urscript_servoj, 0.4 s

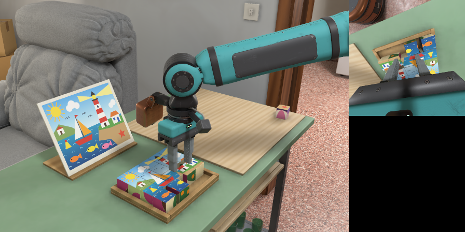R joints -38 6 99 0 75 43, 571 402 101, 0 0 -100, 8 100 0, 43. Camera 114 1014 577, 56 -72 -42, -79 -62 1
servoj([-0.6662, 0.1015, 1.7341, 0.0039, 1.3021, 0.7499])
rq_move(155)

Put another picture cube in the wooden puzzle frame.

servoj([-0.4603, 0.0991, 1.7265, 0.0014, 1.3174, 1.0620])
